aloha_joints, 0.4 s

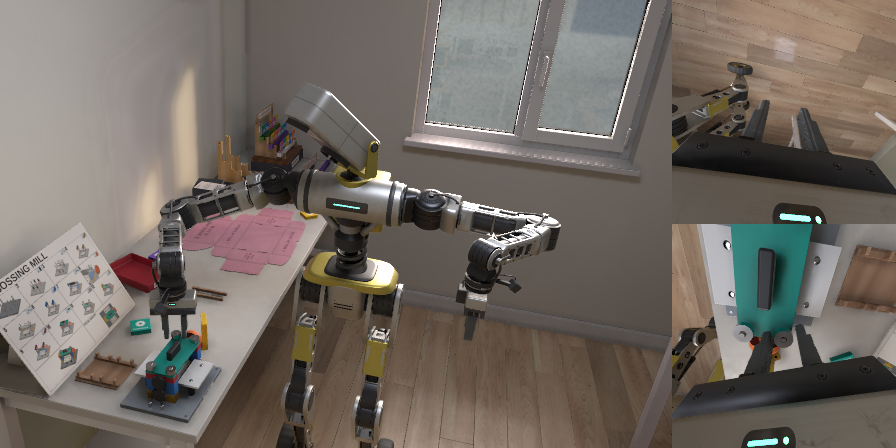R joints 48 63 -51 98 72 -93 6, 432 -364 113, 0 -1 -100, 36 -93 0, 33. L joints 71 87 -63 122 94 -97 -55, 331 369 229, 0 -2 -100, 100 0 0, 40. Torso joints 450. Base. Camera 1564 288 1072, -88 -19 -44, -24 97 6
[1.237, 1.517, -1.102, 2.123, 1.641, -1.689, -0.961, 0.37, 0.838, 1.101, -0.884, 1.704, 1.263, -1.626, 0.111, 0.30, 0.450, 0.000, 0.000, 0.000]

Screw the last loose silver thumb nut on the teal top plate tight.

[1.238, 1.516, -1.100, 2.123, 1.642, -1.690, -0.961, 0.37, 0.875, 1.118, -0.937, 1.708, 1.284, -1.600, -0.759, 0.30, 0.449, 0.000, 0.000, 0.000]
